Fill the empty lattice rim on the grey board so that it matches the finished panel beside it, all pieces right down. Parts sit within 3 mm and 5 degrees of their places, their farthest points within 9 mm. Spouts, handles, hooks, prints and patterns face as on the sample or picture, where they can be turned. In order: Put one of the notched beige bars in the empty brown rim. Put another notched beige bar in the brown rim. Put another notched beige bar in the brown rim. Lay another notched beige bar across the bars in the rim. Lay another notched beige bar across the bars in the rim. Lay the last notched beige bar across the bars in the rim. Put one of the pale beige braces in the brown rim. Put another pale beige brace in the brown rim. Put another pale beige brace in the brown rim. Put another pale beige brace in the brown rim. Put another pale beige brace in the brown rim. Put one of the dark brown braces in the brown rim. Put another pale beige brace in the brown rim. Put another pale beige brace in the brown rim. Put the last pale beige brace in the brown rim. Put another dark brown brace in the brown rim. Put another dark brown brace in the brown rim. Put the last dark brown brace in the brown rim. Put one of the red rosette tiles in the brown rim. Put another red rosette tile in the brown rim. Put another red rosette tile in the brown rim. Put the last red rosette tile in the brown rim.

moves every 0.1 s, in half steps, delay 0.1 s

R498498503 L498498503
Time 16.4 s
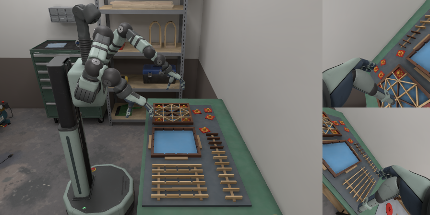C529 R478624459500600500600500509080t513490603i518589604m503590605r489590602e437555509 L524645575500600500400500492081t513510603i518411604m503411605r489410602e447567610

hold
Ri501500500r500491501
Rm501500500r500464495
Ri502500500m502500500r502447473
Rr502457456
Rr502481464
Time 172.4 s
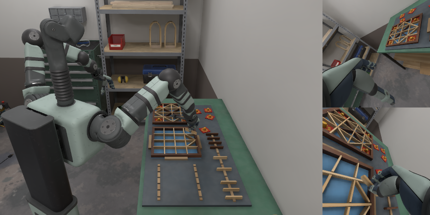C529 R542689529497600506554497584002t513531604i520546606m506546605r492536548e509587465 L423645564500600500450500413081t513510603i518411604m503411605r489410602e356560516

R434506560502530504500
R453512542503522502500
R473514524502514501500
R487514510
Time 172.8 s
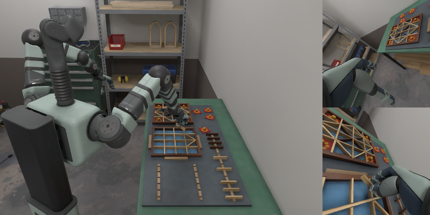C529 R529691540496600509569496573002t513531604i520546606m506546605r492536548e498588476 L422645564500600500450500413081t513510603i518411604m503411605r489410602e356560516

R495508503
R498504499
hold
hold
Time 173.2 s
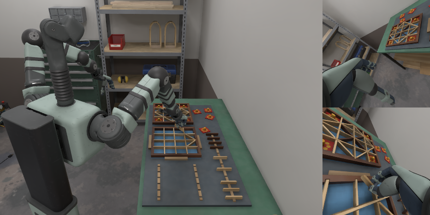C529 R528693541496600508570497572002t513531604i520546606m506546605r492536548e497590478 L422645564500600500450500413081t513510603i518411604m503411605r489410602e356560516

hold
hold
hold
R502500497
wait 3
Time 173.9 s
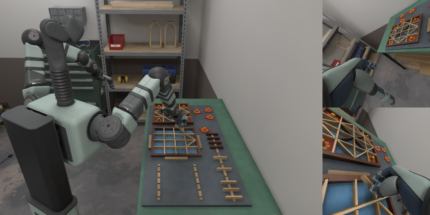C529 R529693541496600508570497572002t513531604i520546606m506546605r492536548e497590478 L422645564500600500450500413081t513510603i518411604m503411605r489410602e356560516

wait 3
R495500493502496501500
R492502491503492502500
R493508492502494501500
R498510496
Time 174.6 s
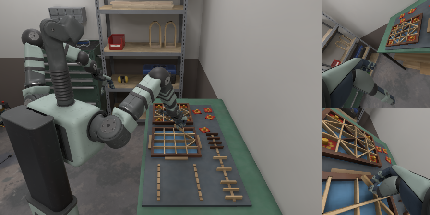C529 R528693540495599509567497574002t513531604i520546606m506546605r492536548e498590478 L422645564500600500450500413081t513510603i518411604m503411605r489410602e356560516

R501508496
R504504495
R501502496494500495500
R497504500489498488500
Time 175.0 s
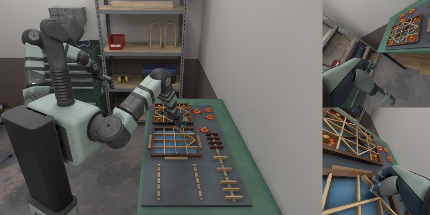C529 R528695540495600508567497574002t513531604i520546606m506546605r492536548e499591478 L422645564500600500450500413081t513510603i518411604m503411605r489410602e356560516

R492508504486498486500i499496498m499497499
R493510505486500486500
R494508501
hold
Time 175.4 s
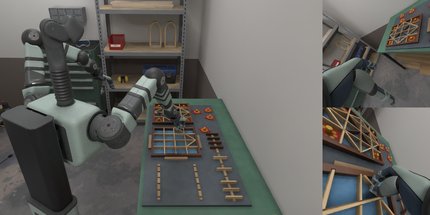C529 R527697540505600498566498575002t513531604i520546605m505546606r492536548e493593483 L422645564500600500450500413081t513510603i518411604m503411605r489410602e356560516

R498500499498500499500
hold
hold
hold
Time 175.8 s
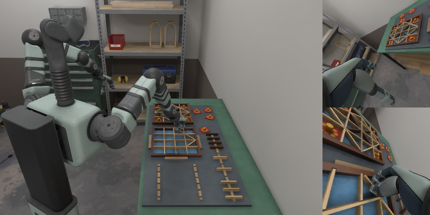C529 R527697540505600497566498575002t513531604i520546605m505546606r492536548e492593484 L422645564500600500450500413081t513510603i518411604m503411605r489410602e356560516

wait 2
R501504498t501513496i499494498m500494498
R501510498t502520492i498490497m499491496
R500512497499500502500t502522491i498490496m499490495
R500514497r500500499
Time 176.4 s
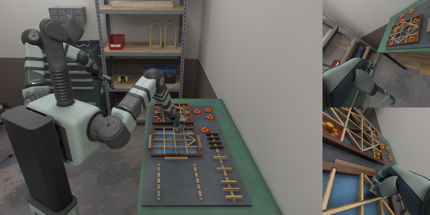C529 R527699540505600497566499575001t512532604i519546605m505545606r492536548e493594484 L422645564500600500450500413081t513510603i518411604m503411605r489410602e356560516

R498512499
R500508497
hold
hold
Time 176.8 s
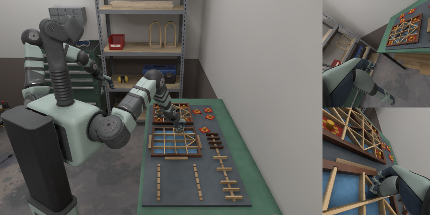C529 R527700540505600497566499575000t512532604i519546605m505545605r492536547e493595484 L422645564500600500450500413081t513510603i518411604m503411605r489410602e356560516

hold
R500504497t501511496i499495498m500495498
R500502497t500501500i500501500m500500501
Rt500499500m500501500
R500500497i500501500
Rt500500499m500501499
R498494499t500499500i500501500
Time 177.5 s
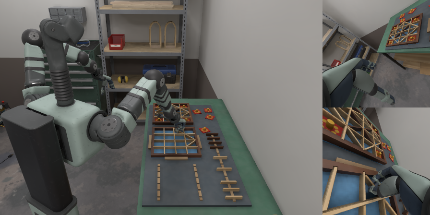C529 R528700540504600497566499575004t512530605i519547605m505547606r492536547e493595484 L422645564500600500450500413081t513510603i518411604m503411605r489410602e356560516

R498484499t500496500i500505500m500505500
R500474497t500494500i500506500m500507500r500499504
R503464490t501496500r500498505
R507458478500496500500t501500500i501500500m501501500r500498505
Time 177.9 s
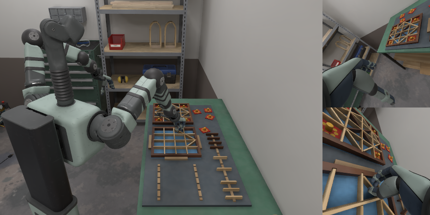C529 R528697540505600497566499575011t512527605i519551605m505551606r492535548e492593483 L422645564500600500450500413081t513510603i518411604m503411605r489410602e356560516

R522462451502490501500t500499500i500501500m501501500r500499504
R536474419500484503500t500499500i500501500r500500503
R546486401500482503500
R546494398502482501500
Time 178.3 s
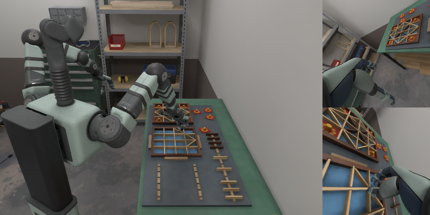C529 R532690531504600497561499579015t513525605i520553605m506554606r492533554e497585475 L422645564500600500450500413081t513510603i518411604m503411605r489410602e356560516

R546500398500480500500r500500501
R544500400499480502500
R544500397499480502500
R544500397502480501500
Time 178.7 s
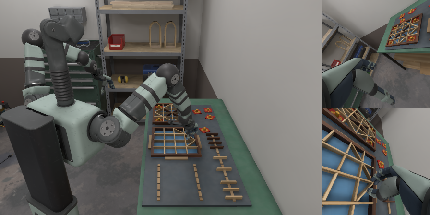C529 R544689507503600498548500588017t513524605i520554605m506554606r492534555e510581456 L422645564500600500450500413081t513510603i518411604m503411605r489410602e356560516

R545500395502480501500
R544500400500480500500
R544500400499480502500
R546500398499480502500
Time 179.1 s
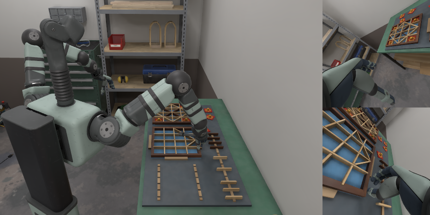C529 R554689485503600499534500594017t513524605i520554605m506554606r492534555e518583439 L423645564500600500450500413081t513510603i518411604m503411605r489410602e356560516

R544500400500480500500
R546498398500480500500
R543498398502482501500
R543500398500482503500
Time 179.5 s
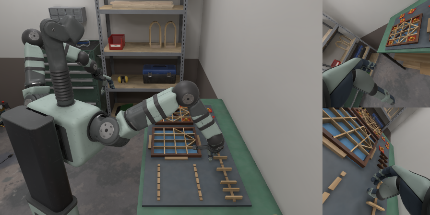C529 R563689466502600500522500598017t513524605i520554605m506554606r492534555e522587429 L423645564500600500450500413081t513510603i518411604m503411605r489410602e356560516

R544500400499480502500
R543500401500480500500
R538504410500482500500
R534512419500486500500
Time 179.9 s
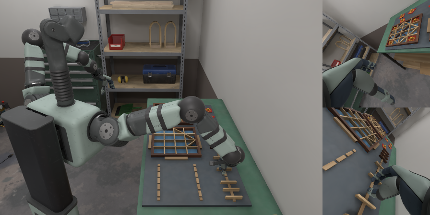C529 R573690445501600500508500600017t513524605i520554605m506554606r492534555e526596416 L423645564500600500450500413081t513510603i518411604m503411605r489410602e356560516

R523516442500490500500
R511516468500494500500
R503512487
R501510496
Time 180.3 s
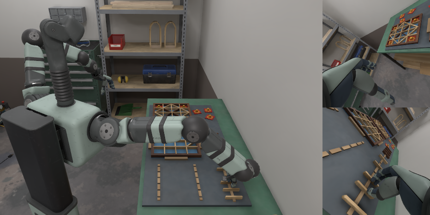C529 R579693432500600501499499600017t513524605i520554605m506554606r492534555e527608406 L423645564500600500450500413081t513510603i518411604m503411605r489410602e356560516

hold
hold
hold
hold
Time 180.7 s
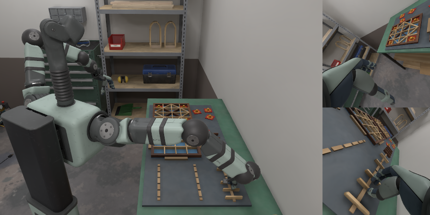C529 R579695432500600501499499600017t513524605i520554605m506554606r492534555e527609405 L423645564500600500450500413081t513510603i518411604m503411605r489410602e356560516

hold
R494496501
hold
hold
R497498500
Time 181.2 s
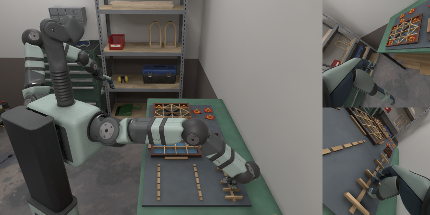C529 R579694432501600501499499600017t513524605i520554605m506554606r492534555e527609406 L423645564500600500450500413081t513510603i518411604m503411605r489410602e356560516

hold
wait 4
R497506498
R497514495
R499518494
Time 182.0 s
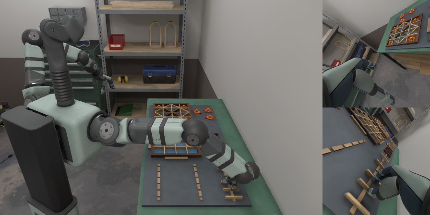C529 R579696432500600501499499600017t513524605i520554605m506554606r492534555e527609406 L423645564500600500450500413081t513510603i518411604m503411605r489410602e356560516

R498518496t500502500i500499500m500498500
R496514499t500504499m500498499
R497508500t501508498i500497499m500496498r500500498
Rt500501500i500499500m500499500r499500500
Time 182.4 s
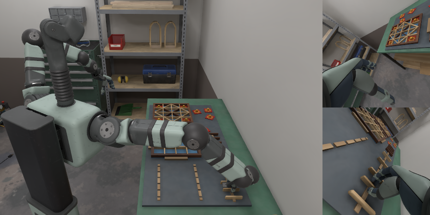C529 R579699431500600501499499600013t513527604i520553605m506552605r492534555e528612405 L423645564500600500450500413081t513510603i518411604m503411605r489410602e356560516

Rt500498501r500500501
Rm500501501r500500501
Rt500501500i500498500m500497500
Rt500504500i500495500m500495500
Rt500505500m500495500
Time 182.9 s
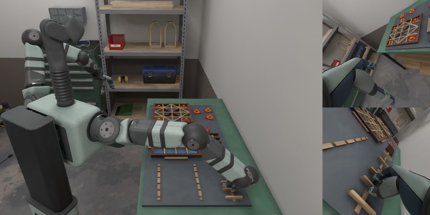C529 R579700432500600501499499600011t513528604i520552605m506551605r492534556e528613405 L423645564500600500450500413081t513510603i518411604m503411605r489410602e356560516

Ri500495500m500495500
Rt500505500i500495500m500494500
Rt500501500i500498500m500499500
Rt500506498i499498499m499498498r500500499
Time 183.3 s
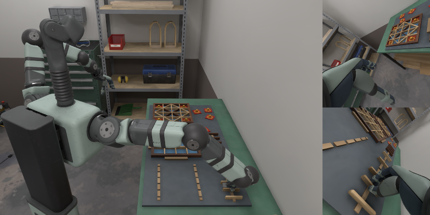C529 R579700432500600501499499600003t513530605i520547606m506546606r492534556e528613405 L423645564500600500450500413081t513510603i518411604m503411605r489410602e356560516

Rt501509496i499498498m499497497r500500497
R497500498t501509497
Rt501509497i500496498m500495498
R497494500t500508498i499495499r500500498
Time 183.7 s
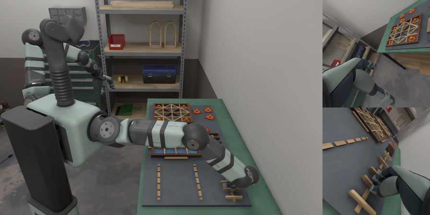C529 R579700431500600501499499600002t513532604i520547605m505546605r492534553e528613405 L423645564500600500450500413081t513510603i518411604m503411605r489410602e356560516

R497484500r500500498
R497474500500500500500
R496466502r500500498
R485462516499496502500
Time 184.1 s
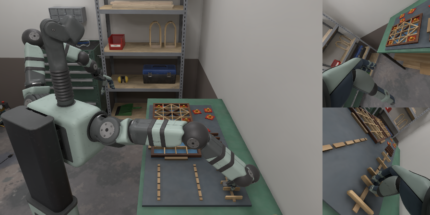C529 R579697431500600501499499600002t513531605i519546605m506546605r492534551e528611405 L423645564500600500450500413081t513510603i518411604m503411605r489410602e356560516

R468456536500488503500
R450460560500478503500r500501499e494446539
R436476577500472503500
R430490588500470503500
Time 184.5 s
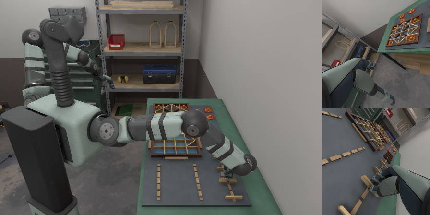C529 R573689439499600500491500600002t513531605i519546606m506546605r492534549e527601411 L423645564500600500450500413081t513510603i518411604m503411605r489410602e356560516

R428496591499468504500
R429498586499470504500r500501499
R427498588501470506500
R426496589502468504500
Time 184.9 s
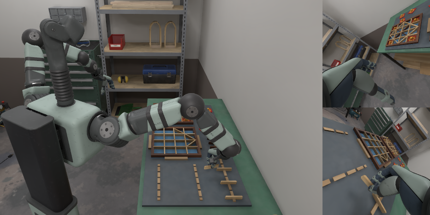C529 R556689460496600499466500594002t513531605i519546606m506546605r492535548e525593429 L423645564500600500450500413081t513510603i518411604m503411605r489410602e356560516

R428496591502468504500
R428496591499468504500
R426498589499470504500
R429500586502470504500
